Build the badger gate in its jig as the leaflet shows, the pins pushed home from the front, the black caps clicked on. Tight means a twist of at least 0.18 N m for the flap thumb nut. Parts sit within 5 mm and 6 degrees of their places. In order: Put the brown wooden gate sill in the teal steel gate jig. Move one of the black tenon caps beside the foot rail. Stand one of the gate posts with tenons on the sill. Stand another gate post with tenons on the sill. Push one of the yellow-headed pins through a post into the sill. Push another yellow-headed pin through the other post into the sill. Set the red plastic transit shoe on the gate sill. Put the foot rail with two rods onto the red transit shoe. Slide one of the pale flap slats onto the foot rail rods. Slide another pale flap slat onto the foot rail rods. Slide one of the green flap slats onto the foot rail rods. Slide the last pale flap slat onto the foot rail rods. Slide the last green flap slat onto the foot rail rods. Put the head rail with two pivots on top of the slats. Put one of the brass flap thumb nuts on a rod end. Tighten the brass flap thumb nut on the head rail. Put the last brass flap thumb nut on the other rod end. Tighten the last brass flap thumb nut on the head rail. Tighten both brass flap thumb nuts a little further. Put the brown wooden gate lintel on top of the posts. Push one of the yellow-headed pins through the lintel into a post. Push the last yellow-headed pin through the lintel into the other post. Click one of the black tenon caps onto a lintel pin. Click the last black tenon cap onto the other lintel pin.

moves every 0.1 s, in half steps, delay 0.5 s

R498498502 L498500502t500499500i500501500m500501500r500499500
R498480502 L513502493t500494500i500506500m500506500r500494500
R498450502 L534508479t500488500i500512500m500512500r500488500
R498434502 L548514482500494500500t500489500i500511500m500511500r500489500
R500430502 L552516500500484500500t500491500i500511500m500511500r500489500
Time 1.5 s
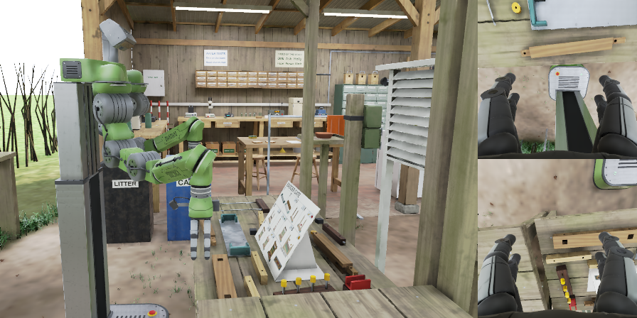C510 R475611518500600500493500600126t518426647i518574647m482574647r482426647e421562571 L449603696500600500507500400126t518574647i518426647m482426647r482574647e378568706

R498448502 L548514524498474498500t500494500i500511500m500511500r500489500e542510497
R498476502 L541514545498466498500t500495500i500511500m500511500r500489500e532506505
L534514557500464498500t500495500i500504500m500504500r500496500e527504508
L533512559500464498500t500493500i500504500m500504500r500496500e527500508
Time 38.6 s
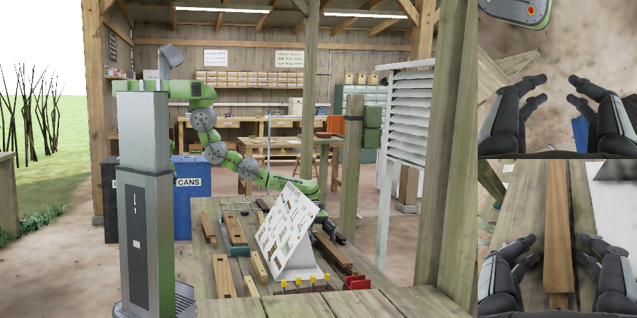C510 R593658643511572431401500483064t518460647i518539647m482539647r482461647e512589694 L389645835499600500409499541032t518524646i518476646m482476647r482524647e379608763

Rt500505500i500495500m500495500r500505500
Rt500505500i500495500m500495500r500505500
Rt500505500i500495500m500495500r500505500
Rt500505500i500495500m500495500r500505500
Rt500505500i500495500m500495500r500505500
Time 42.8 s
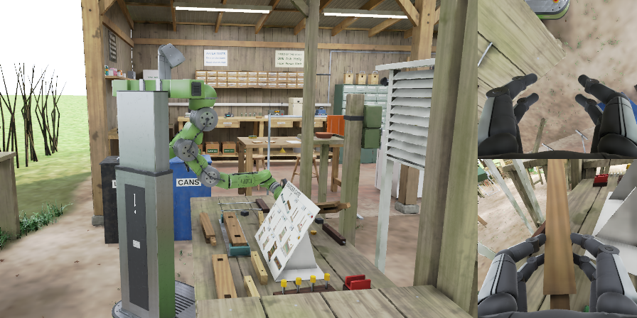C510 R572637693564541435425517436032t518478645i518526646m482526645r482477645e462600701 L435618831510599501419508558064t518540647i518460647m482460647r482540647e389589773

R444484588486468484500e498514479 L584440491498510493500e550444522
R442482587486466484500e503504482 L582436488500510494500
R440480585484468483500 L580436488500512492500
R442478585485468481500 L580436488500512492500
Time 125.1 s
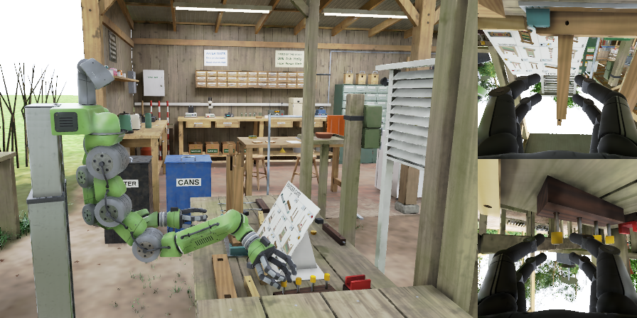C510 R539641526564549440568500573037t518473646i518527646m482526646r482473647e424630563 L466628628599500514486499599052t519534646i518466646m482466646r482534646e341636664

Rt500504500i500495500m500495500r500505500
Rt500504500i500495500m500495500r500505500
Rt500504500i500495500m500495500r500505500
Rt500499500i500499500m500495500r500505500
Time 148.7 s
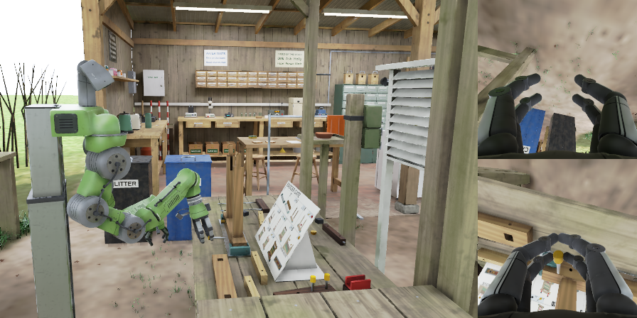C510 R469648622529595492468518593000t519495646i518508646m482516647r482486647e403620575 L390702748498594535406511467052t519534646i518466646m482466646r482534646e356640658

hold
hold
hold
hold
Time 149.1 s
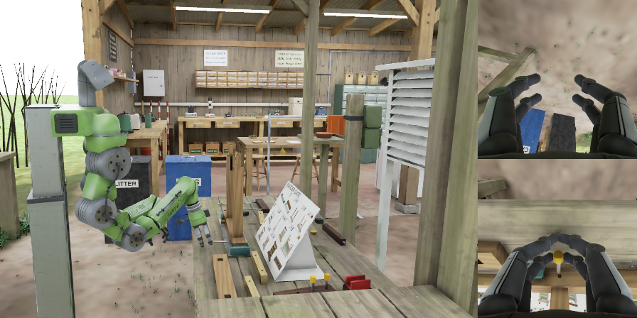C510 R468657632530595503484502599000t519495646i518508646m482516647r482486647e404628576 L390702748498594535406511467052t519534646i518466646m482466646r482534646e356640658

hold
R499500497
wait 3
R506498496501500494500
R513500495502498490500
R516500499503498493500
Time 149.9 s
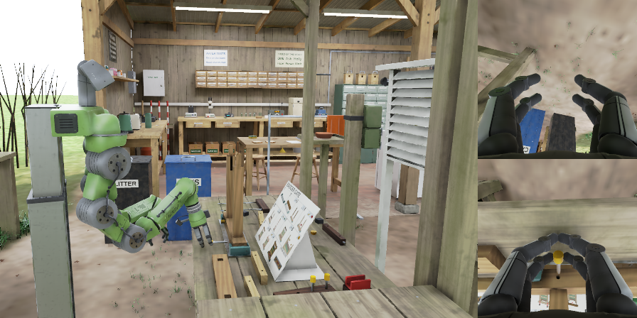C510 R468657633531595504486500599000t519495646i518508646m482516647r482486647e404629576 L390702748498594535406511467052t519534646i518466646m482466646r482534646e356640658

R515498501502500496500
R513498501
R509498500
hold
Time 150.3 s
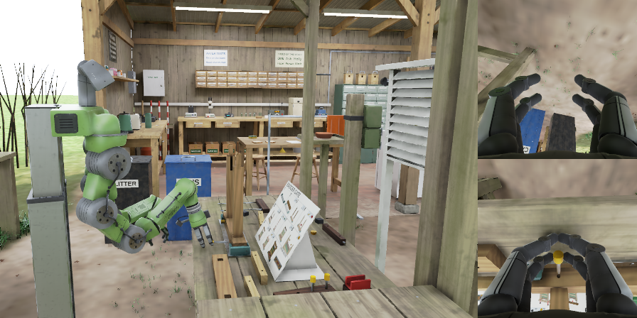C510 R469657633533594505486500599000t519495646i518508646m482516647r482486647e403630576 L390702748498594535406511467052t519534646i518466646m482466646r482534646e356640658

hold
hold
R506500501502502496500
R516502503501502494500
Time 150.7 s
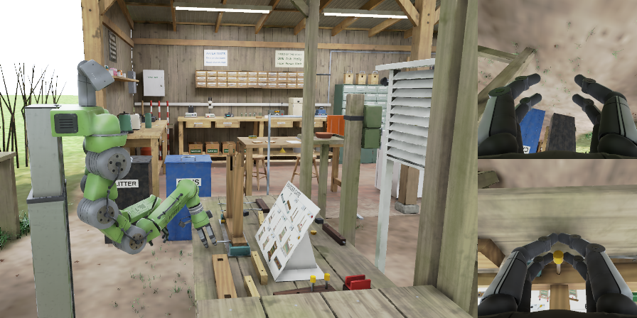C510 R472657633536593506485500599000t519495646i518508646m482516647r482486647e404630576 L390702748498594535406511467052t519534646i518466646m482466646r482534646e356640658

R525500503
R530500503
R534498503
R536498504
R533498505
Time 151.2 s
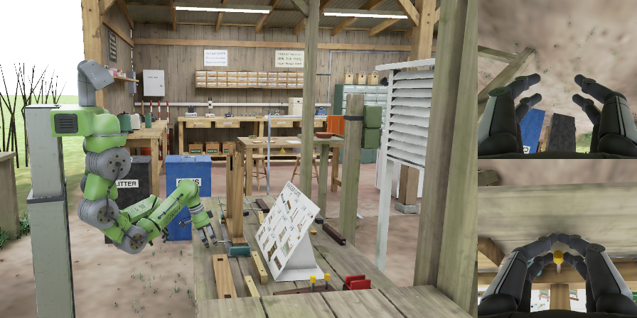C510 R473657633536593506486500599000t519495646i518508646m482516647r482486647e404630576 L390702748498594535406511467052t519534646i518466646m482466646r482534646e356640658

R527498504
R520498500
R513498500
hold
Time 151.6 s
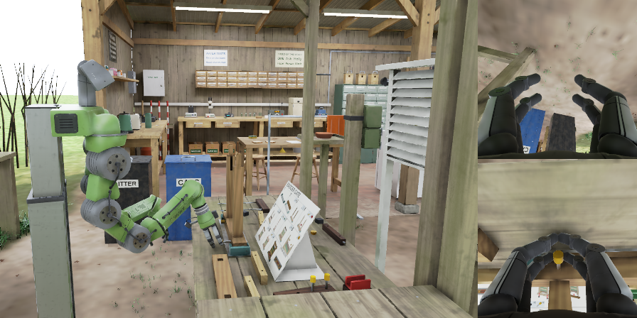C510 R480658634538592505486500599000t519495646i518508646m482516647r482486647e408630579 L390702748498594535406511467052t519534646i518466646m482466646r482534646e356640658

hold
hold
Rt500501499i500499499m500494498r500505498
Rt500492500i500506500m500500499r500499499
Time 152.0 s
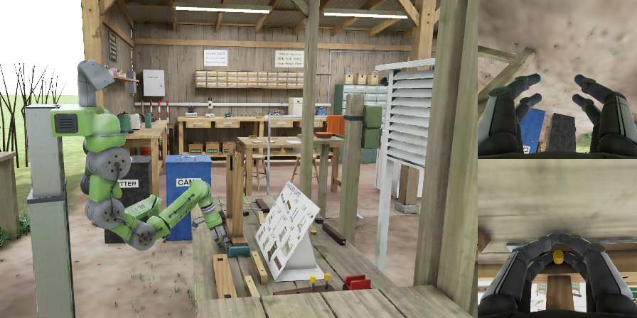C510 R486658635538592505486500599000t519495646i518508646m482516647r482486647e412629582 L390702748498594535406511467052t519534646i518466646m482466646r482534646e356640658

Rt500483500i500514500m500505499r500492499
Rt500482501i500515501m500507500r500491500
Rm500507500r500492500
Rt500496500i500505500m500504500r500493500
Rr500494500
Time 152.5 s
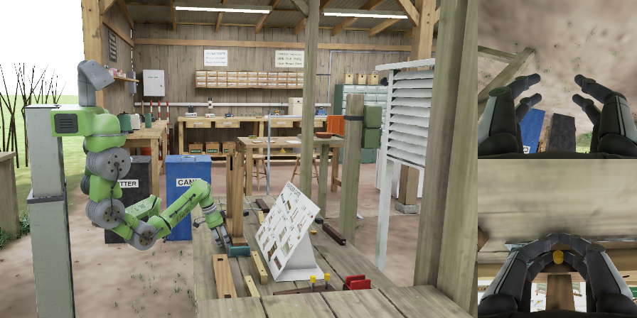C510 R487658635538592505486500599000t519495646i518508646m482516647r482486647e412629582 L390702748498594535406511467052t519534646i518466646m482466646r482534646e356640658

Rr500494501
R497492496r500493501 L499484497
R491478496r500493502 L499458497
R482456491 L500430500
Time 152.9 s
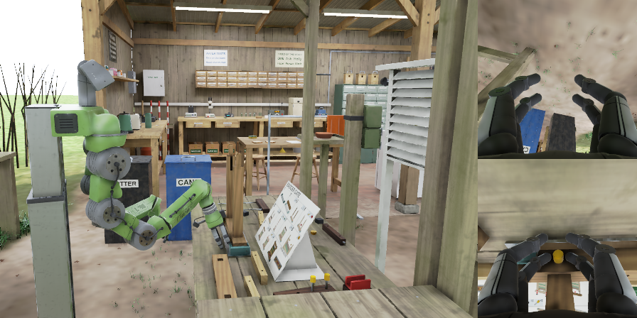C510 R487657635538592505486500599030t519477647i518522647m482522647r482480646e412629582 L390702748498594535406511467052t519534646i518466646m482466646r482534646e356640658

R474434485r500501500 L498408499
R479434464r500503499 L498396499
R494450433 L500396500
R508466409r500502500 L500392500
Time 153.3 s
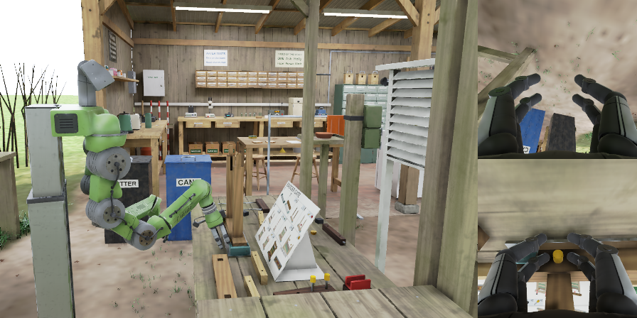C510 R487657635538592505486500599032t519476646i518524647m482524646r482477646e412629582 L390701748498594535406511467052t519534646i518466646m482466646r482534646e356640657

R515474397 L501394498
R517478393 L501394498
R515480392 L500392500
R516480390e492498483 L500402500e516458532
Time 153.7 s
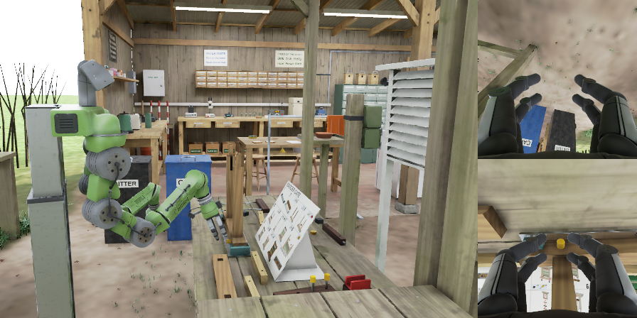C510 R483645631539592506486500599032t519476646i518524647m482524646r482474647e411626581 L390683748499594535406511467052t519534646i518466646m482466646r482534646e356638658

R516478390 L500420500
R518478391 L500448500
R516480390 L498476499
R516478390
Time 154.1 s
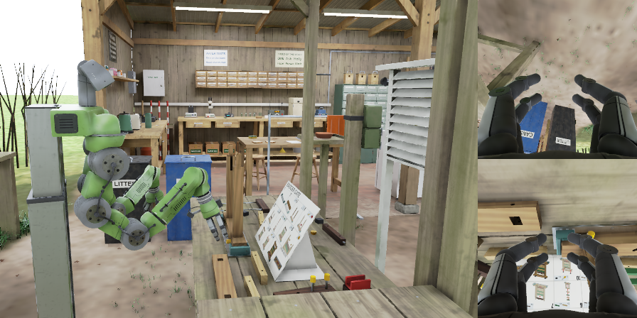C510 R485639611538592506486499599032t519476646i518524647m482524646r482476647e407625573 L390660748499594535406511467052t519534646i518466646m482466646r482534646e359634664

R517478393
R515480403
R512484417
R507490443
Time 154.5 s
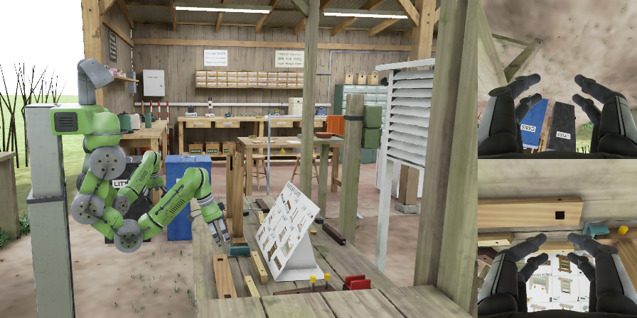C510 R488634587538592506486499599032t519476646i518524647m482524646r482476647e406624567 L390643748499594535406511467052t519534646i518466646m482466646r482534646e362627669

R501494474
hold
hold
hold
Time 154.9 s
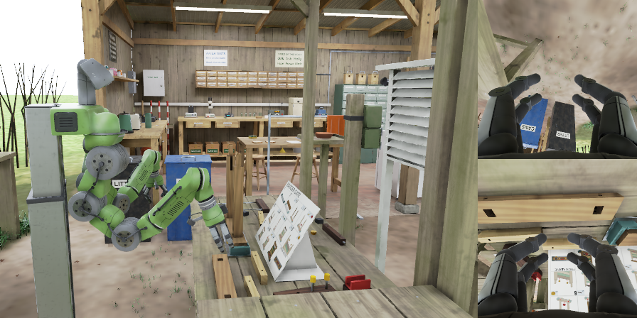C510 R491630565538592506486499599032t519476646i518524647m482524646r482476647e408621563 L390642748499594535406511467052t519534646i518466646m482466646r482534646e362626669

hold
hold
R499500502
hold
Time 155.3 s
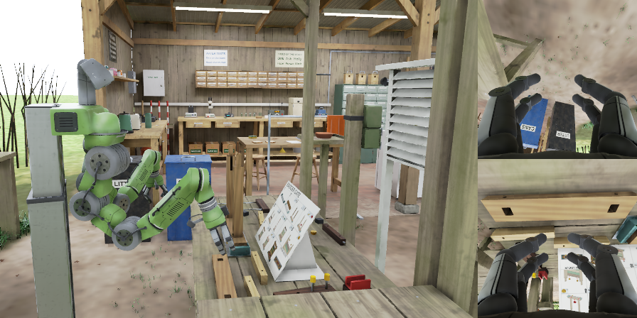C510 R492629557538592506486499599032t519476646i518524647m482524646r482476647e409619561 L390642748498594535406511467052t519534646i518466646m482466646r482534646e362626669

R498498499
hold
hold
hold
B505496500
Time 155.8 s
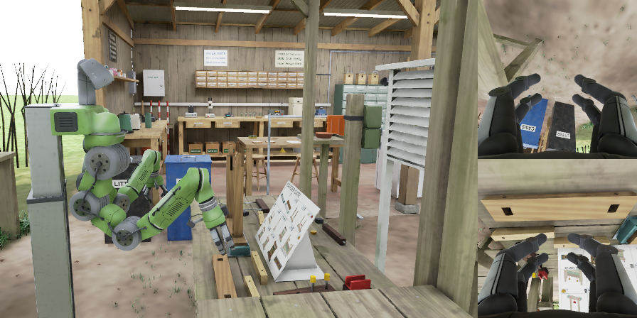C510 R492629557538592506486500599032t519476646i518524647m482524646r482476647e409619561 L390642748498594535406511467052t519534646i518466646m482466646r482534646e362626669

B513489500
B523480500
B532473500
B539468501
B544463501
B547460501
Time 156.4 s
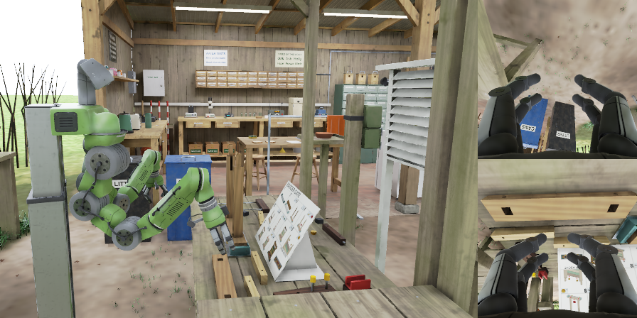C510 R493628557538592505486500599032t519476646i518524647m482524646r482476647e410619561 L390642748499594535406511467052t519534646i518466646m482466646r482534646e363626669

B548459500
B547460500
B545462500
B541466501
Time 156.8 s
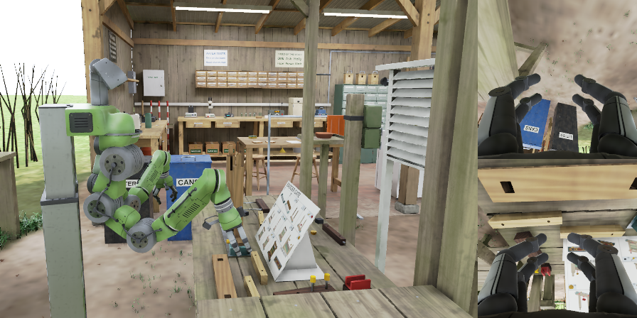C510 R509628552538592506486500599032t519476646i518524647m482524646r482476647e426619556 L406642743499594535406511467052t519534646i518466646m482466646r482534646e379626664

B535470501
B527477500
B519484500
B510492500
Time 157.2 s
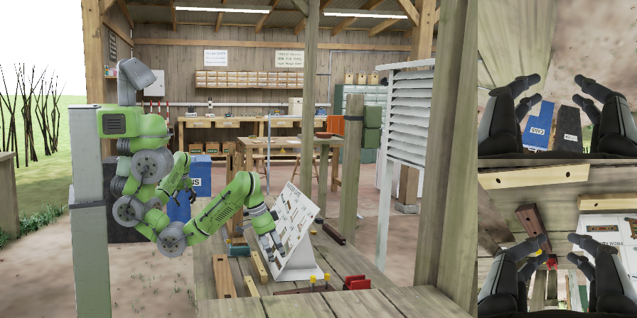C510 R536629544538592506486500599032t519476646i518524647m482524646r482476647e453619548 L433642735498594535406511466052t519534646i518466646m482466646r482534646e405626656

hold
hold
hold
hold
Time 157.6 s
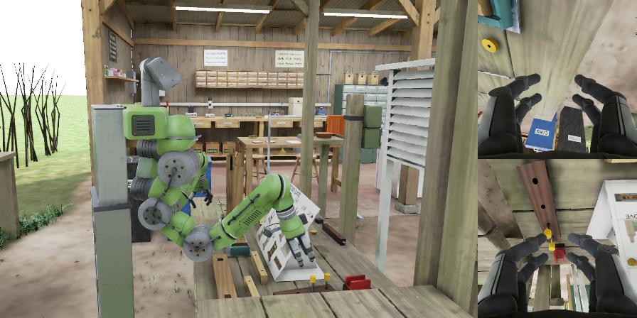C510 R556629538538592506486500599032t519476646i518524647m482524646r482476647e472619542 L453642729498594535406511466052t519534646i518466646m482466646r482534646e424626650

hold
hold
hold
hold
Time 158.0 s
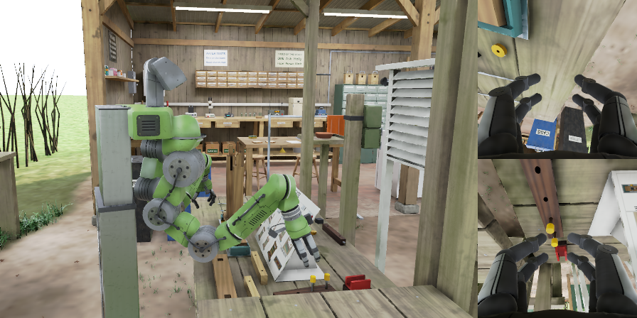C510 R558628538538592506486500599032t519476646i518524647m482524646r482476647e475619541 L455642728498594535407511466052t519534646i518466646m482466646r482534646e427626649

R522502506499498506500t500496500i500504500m500504500r500496500e522484500 Le500502500
R549508512497496512500t500491500i500509500m500509500r500491500e553468501 Le500504500
R574514517496496518500t500486500i500514500m500514500r500486500
R590518521496494522500t500487500i500513500m500514500r500486500
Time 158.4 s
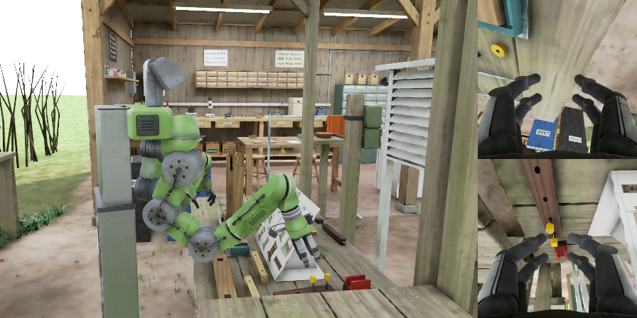C510 R559629538538592506486500599032t519476646i518524647m482524646r482476647e475619541 L455642728498594535407511466052t519534646i518466646m482466646r482534646e428626649

R598516522495494524500i500509500m500509500
R597516524494494522500
R597514524494494522500
R594514522495494520500
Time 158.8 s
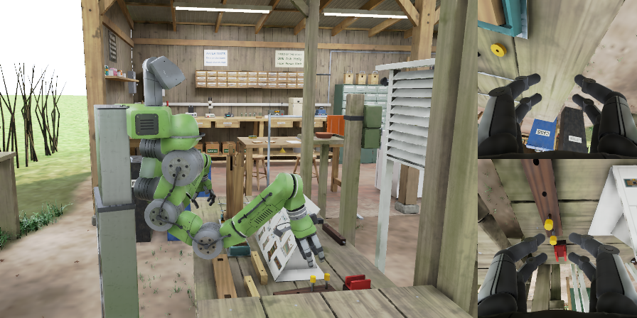C510 R563629539534594505484500599040t519472646i518528647m482527647r482473647e481616541 L455642728498594535407511466052t519534646i518466646m482466646r482534646e428627649

R577510519497494516500
R559508515497496512500
R531502508497498505500
hold
